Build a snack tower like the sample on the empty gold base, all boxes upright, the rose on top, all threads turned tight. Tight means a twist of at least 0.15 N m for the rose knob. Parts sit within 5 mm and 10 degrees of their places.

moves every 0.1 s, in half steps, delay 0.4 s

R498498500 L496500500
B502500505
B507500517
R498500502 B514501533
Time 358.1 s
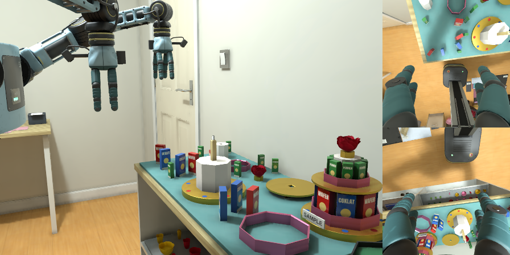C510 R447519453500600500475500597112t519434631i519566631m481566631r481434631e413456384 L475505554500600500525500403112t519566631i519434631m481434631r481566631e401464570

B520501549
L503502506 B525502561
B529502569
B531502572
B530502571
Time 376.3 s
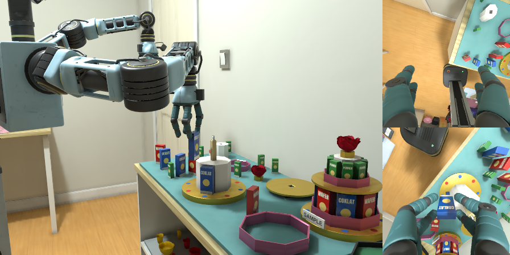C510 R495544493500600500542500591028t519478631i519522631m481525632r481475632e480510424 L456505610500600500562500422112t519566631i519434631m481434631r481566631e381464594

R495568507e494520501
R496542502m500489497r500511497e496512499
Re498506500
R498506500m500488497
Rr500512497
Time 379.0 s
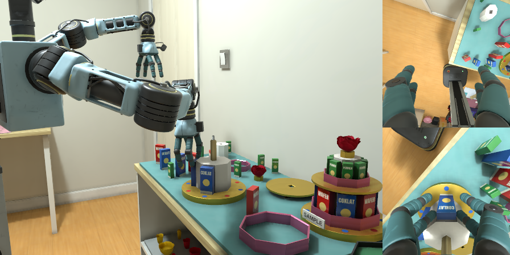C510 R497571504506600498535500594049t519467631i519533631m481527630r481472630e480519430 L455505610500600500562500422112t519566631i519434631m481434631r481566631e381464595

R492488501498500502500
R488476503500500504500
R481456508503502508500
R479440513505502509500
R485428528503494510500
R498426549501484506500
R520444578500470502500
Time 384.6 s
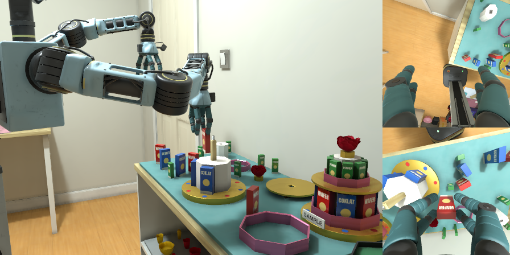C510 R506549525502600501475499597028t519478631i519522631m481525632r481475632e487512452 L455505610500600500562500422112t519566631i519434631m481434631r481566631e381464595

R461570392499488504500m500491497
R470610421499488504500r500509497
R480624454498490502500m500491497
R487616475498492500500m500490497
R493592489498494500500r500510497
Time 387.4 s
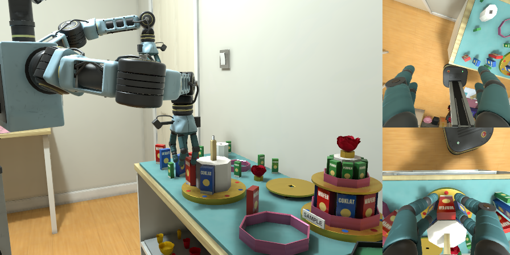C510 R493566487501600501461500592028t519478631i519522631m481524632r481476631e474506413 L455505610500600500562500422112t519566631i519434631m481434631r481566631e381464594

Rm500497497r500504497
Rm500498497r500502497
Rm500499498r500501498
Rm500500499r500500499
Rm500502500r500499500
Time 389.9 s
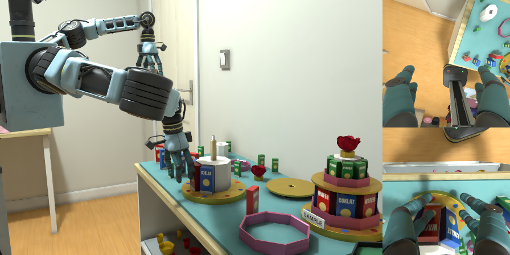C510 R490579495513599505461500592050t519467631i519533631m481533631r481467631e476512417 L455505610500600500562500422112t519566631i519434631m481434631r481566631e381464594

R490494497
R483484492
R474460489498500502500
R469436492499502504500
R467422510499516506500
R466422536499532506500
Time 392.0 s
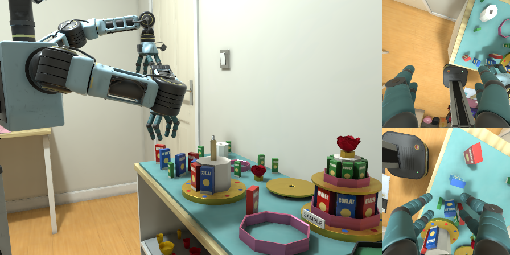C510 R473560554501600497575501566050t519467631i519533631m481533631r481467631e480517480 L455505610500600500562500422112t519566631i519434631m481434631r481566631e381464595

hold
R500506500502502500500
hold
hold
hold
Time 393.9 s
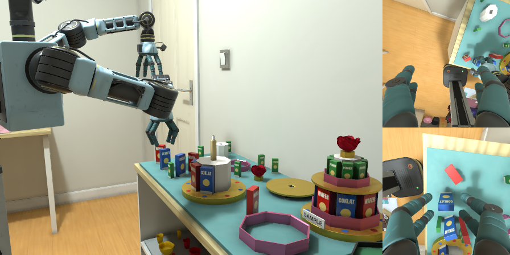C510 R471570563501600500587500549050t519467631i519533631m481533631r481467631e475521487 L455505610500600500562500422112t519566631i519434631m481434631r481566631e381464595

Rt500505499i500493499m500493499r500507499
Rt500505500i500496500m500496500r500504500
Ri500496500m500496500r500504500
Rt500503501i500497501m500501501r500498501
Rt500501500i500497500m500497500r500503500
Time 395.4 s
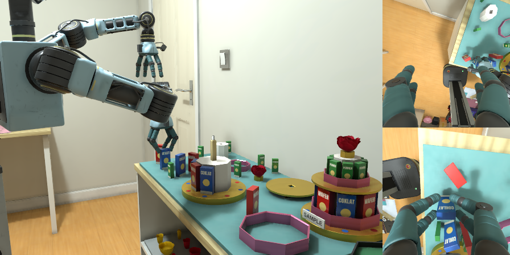C510 R471574563501600500587499549019t519481630i519516629m481525631r481475631e475523486 L455505610500600500562500422112t519566631i519434631m481434631r481566631e381464595

R567404439500540500500m500494499
R585426423500542500500r500507499e538454435
R600452411500544500500m500493498e537462423
R605472407498544502500r500507498e530472420
R609486404498544502500m500492498r500508498e523484423
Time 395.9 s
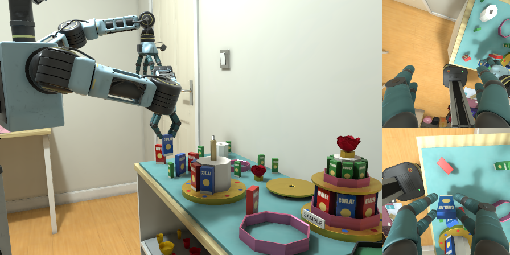C510 R476558560501600500594499534028t519478631i519522631m481525632r481475632e478517485 L455505610500600500562500422112t519566631i519434631m481434631r481566631e381464595

R609494404498544500500m500492498
R609500404500544498500m500491498r500508497
R609506406500542498500r500509497
R606520408500542498500m500490497
R600536413500542500500r500509497
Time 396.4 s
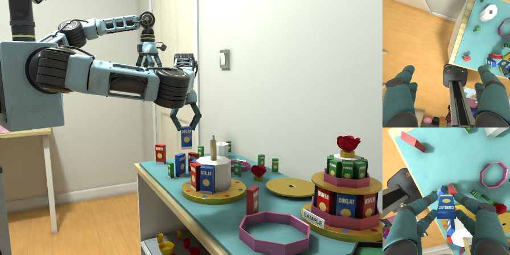C510 R496550542500600500600500505028t519477631i519522631m481525632r481475632e485511470 L455505610500600500562500422112t519566631i519434631m481434631r481566631e381464595

R582554428498540500500m500489497r500510497
R560564446498534500500
R534562468498522498500m500489497r500511497
R516552484500512498500
R503532494m500488497r500512497
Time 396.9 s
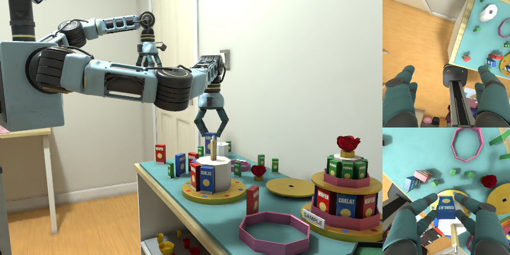C510 R520555523500600500596500472028t519477631i519522631m481525631r481475631e487512455 L455505610500600500562500422112t519566631i519434631m481434631r481566631e381464595

hold
R498504498
Rr500513497
Rm500487496
Rr500514497
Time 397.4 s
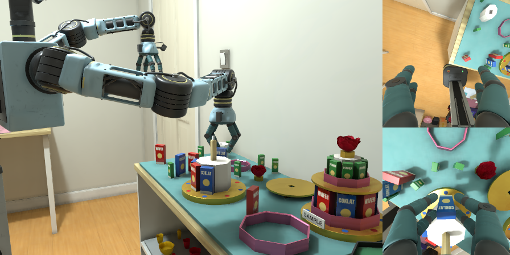C510 R525564519500600500593500463028t519477631i519522631m481524631r481475631e486515453 L455505610500600500562500422112t519566631i519434631m481434631r481566631e381464595

Rm500486496
Rr500514496
R496496500m500486496r500515496
hold
R496496502m500485496r500515495
Rr500516495
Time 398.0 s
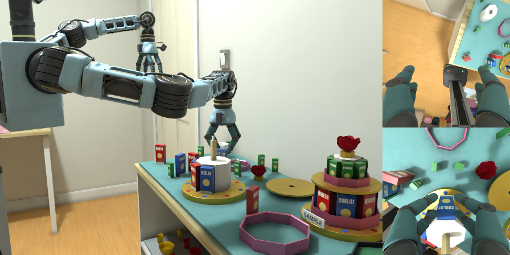C510 R525565519500600500593500463028t519477631i519522631m481524631r481475632e486515453 L455505610500600500562500422112t519566631i519434631m481434631r481566631e381464595

R496498500
Rm500484495r500516495
hold
Rr500517495
R496504497498502500500m500483495
R493514493492502501500
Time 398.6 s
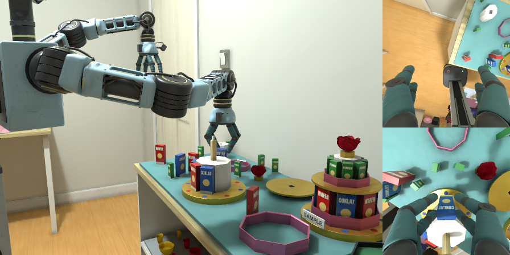C510 R525564519500600500593500463028t519477631i519522631m481524631r481476631e486515453 L455505610500600500562500422112t519566631i519434631m481434631r481566631e381464595

R490524487490502503500r500517494
R490526483490500503500m500482495r500518494
R490524481492500503500
R490516483m500482494
R492510487m500481494r500518494e501496496
R495506491
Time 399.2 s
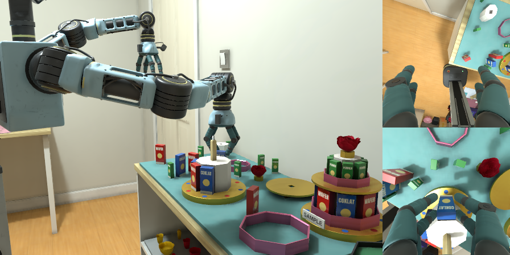C510 R524567518499600496592499462028t519477631i519522631m481524631r481476631e486516454 L455505610500600500562500422112t519566631i519434631m481434631r481566631e381464595

R495504495t500490500i500511500m500492496r500508496
Rm500493496r500506496
Rt500492500m500495497r500504497
Rm500496498r500503498
Rm500498499r500502499
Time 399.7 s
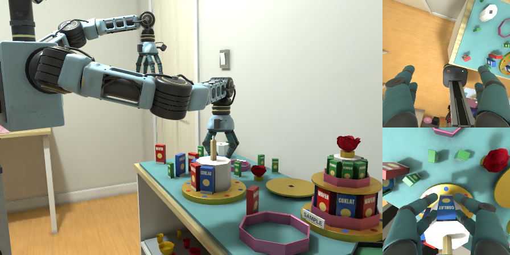C510 R523570515498600494593499462029t519477631i519522631m481524631r481476631e486516452 L455505610500600500562500422112t519566631i519434631m481434631r481566631e381464595

Rm500499499r500501499
Rm500501500r500499500
Rm500502500r500499500
Rm500503501r500498501
Rm500504501r500496501
Rm500505501r500495501
Rm500505501r500495501
hold
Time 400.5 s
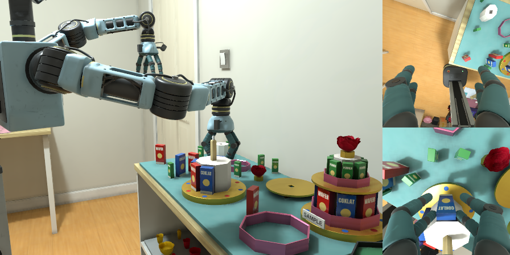C510 R523570515498600494593499462049t519467631i519533631m481527630r481473629e486516452 L455505610500600500562500422112t519566631i519434631m481434631r481566631e381464595

hold
R500488504502500498500
R503476508506500497500
R506456513510498497500
R507440521512500497500
R498428534506508499500
R484426550498518502500
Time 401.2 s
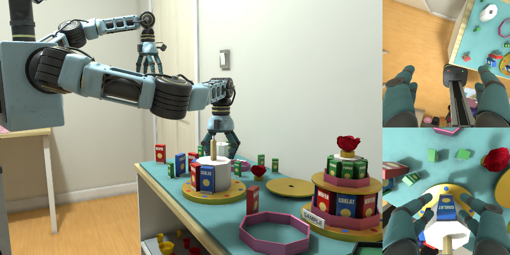C510 R523570515499600494593499462049t519467631i519533631m481533631r481467631e486516452 L455505610500600500562500422112t519566631i519434631m481434631r481566631e381464595

R461446573489528505500
R437474594485536508500
R420502604483540510500
R414520605483542510500
R424538588485538510500
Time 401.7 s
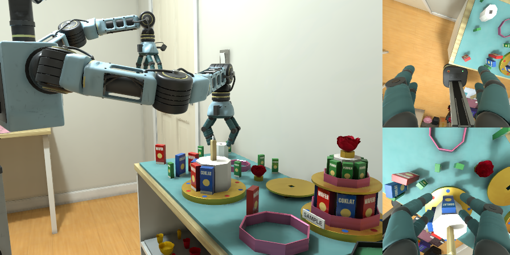C510 R522557523498600497590500456049t519467631i519533631m481533631r481467631e487512458 L455505610500600500562500422112t519566631i519434631m481434631r481566631e381464595

R442550568487532510500
R463554541491524507500
R479548523495516505500
R489532507498508502500
hold
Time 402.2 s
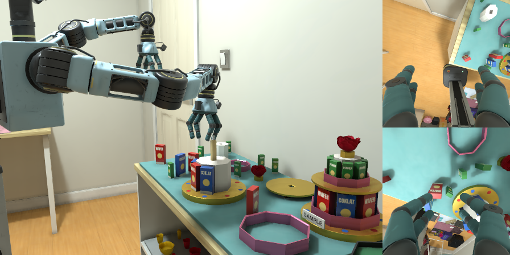C510 R508560541490599487576499435049t519467631i519533631m481533631r481467631e483513476 L455505610500600500562500422112t519566631i519434631m481434631r481566631e381464595

hold
hold
hold
hold
hold
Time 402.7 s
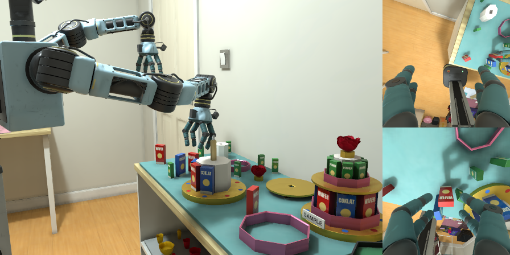C510 R504567545486598485570499428049t519467631i519533631m481533631r481467631e479515484 L455505610500600500562500422112t519566631i519434631m481434631r481566631e381464595

R500498496
hold
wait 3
R496514499500498500500
R496526499
R494538499e495508507
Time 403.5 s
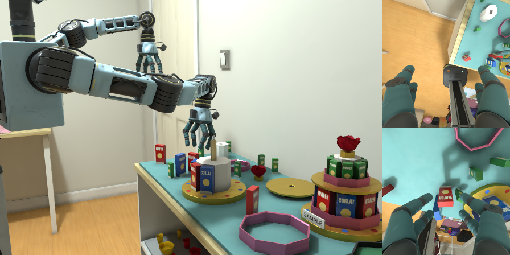C510 R505567545486598485570499428049t519467631i519533631m481533631r481467631e479515483 L455505610500600500562500422112t519566631i519434631m481434631r481566631e381464595

R496540499500498500500m500499500r500501500
R496534499t500504499i500494499m500494499r500506499
R498526498t500505500i500495500m500495500r500505500
Rt500505500i500495500m500495500r500505500
R498506498t500505500i500496500m500496500r500504500
Rt500505500i500496500m500495500r500504500
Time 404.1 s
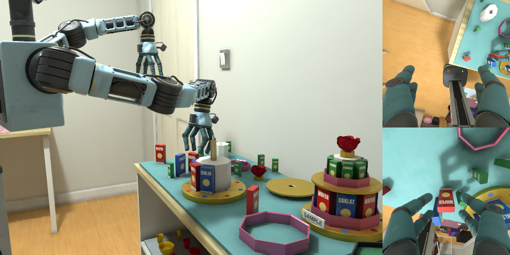C510 R504573545486598485571499429049t519468631i519533631m481532631r481468631e478517484 L455505610500600500562500422112t519566631i519434631m481434631r481566631e381464595

Rt500504500i500496500r500504500
Rt500501500i500499500m500498500r500502500
Rt500503499i500494499m500493499r500507499
Rt500506498i500489497m500487497r500512497
Rt500507498i500488497m500485496r500515496
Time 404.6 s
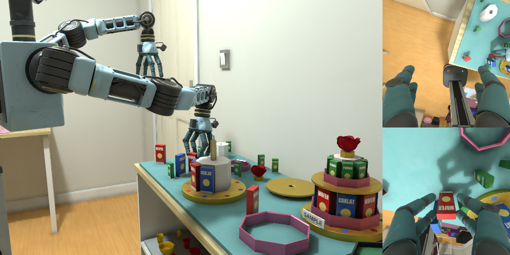C510 R504576545486598485571499429035t519475631i519526631m481526631r481474631e478518484 L455505610500600500562500422112t519566631i519434631m481434631r481566631e381464595

Rm500486496r500514496
Rt500496502i500506502m500498500r500502500
R498490498i500509503r500502500
R498476498r500503500
R498446498r500504500
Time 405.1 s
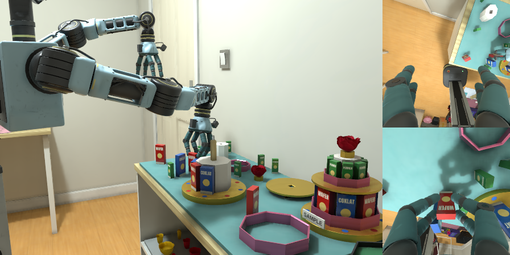C510 R504576545486598485571499429016t519483629i519515628m481524631r481475631e478518484 L455505610500600500562500422112t519566631i519434631m481434631r481566631e381464595

R498412496502498500500m500496500r500505500
R497380494500486502500m500495499r500506499
R497358492500472500500r500506499e512436503
R497350490500448500500m500494499r500506499e510418503
R498350482500430500500r500507499e512402497 Le506502497
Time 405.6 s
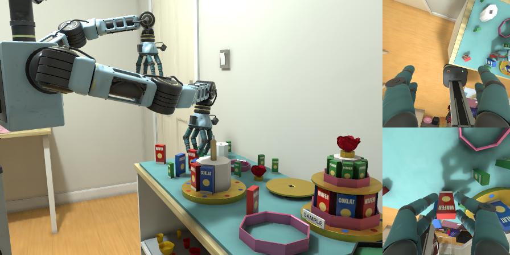C510 R504571545486598485571499429028t519478631i519522631m481525632r481475632e479517484 L455505610500600500562500422112t519566631i519434631m481434631r481566631e381464595

R499372462498416500500m500493498e515402474
R498408438498410500500r500507498e521414441
R500478419498408500500m500492498r500507498e526446414
R501546409498408502500m500492498r500508498e526488402
R501598409498408502500m500491498r500508498e522520399
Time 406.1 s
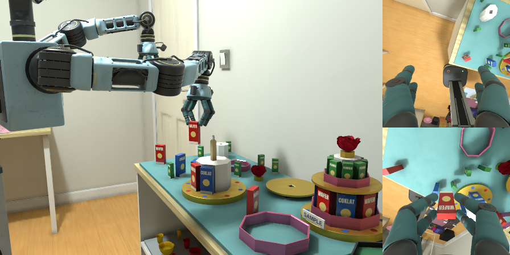C510 R504541543492598482591500458028t519478631i519522631m481525632r481475632e482500481 L455505610500600500562500422112t519566631i519434631m481434631r481566631e381464595

R501620413498412502500e516540403
R499618430498432502500m500490497r500509497e509540422
R499606446498456502500
R498586466m500490497r500510497
R498564480m500490497
